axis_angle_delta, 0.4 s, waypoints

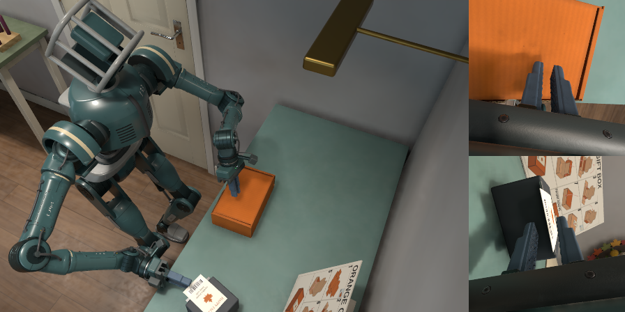R 498 -331 874, 99 11 -4, 4 0 100, 24. L 488 10 920, 28 -23 -93, -1 -97 24, 11. Base. Camera 867 -659 2061, -31 55 -78, 89 46 -3

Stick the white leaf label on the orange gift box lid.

right position: 1.8 0.2 0.1; rotation: 0.07 0.99 0.14 0.1; gripper: 2.2
left position: 7.2 0.5 4.2; rotation: 0.90 -0.41 0.14 0.5
base: 0.0 0.0 0.0
